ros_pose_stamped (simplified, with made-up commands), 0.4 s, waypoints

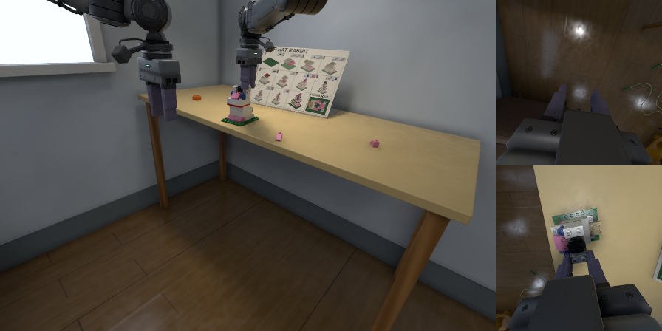R 449 -59 878, 0 0 -100, 92 -40 0, 30. L 75 83 858, -1 0 -100, -50 -86 0, 46. Base. Camera -464 -213 1026, 88 13 -46, 17 -98 5
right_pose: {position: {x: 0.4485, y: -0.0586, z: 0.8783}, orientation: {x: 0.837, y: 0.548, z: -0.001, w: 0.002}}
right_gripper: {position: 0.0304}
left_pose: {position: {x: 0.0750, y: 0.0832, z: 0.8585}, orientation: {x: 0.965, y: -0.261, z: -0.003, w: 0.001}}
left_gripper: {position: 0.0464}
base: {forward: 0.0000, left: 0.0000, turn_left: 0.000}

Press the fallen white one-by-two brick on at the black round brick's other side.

right_pose: {position: {x: 0.4486, y: -0.0585, z: 0.8726}, orientation: {x: 0.837, y: 0.548, z: 0.000, w: 0.002}}
right_gripper: {position: 0.0002}
left_pose: {position: {x: 0.0749, y: 0.0832, z: 0.8585}, orientation: {x: 0.965, y: -0.261, z: -0.003, w: 0.001}}
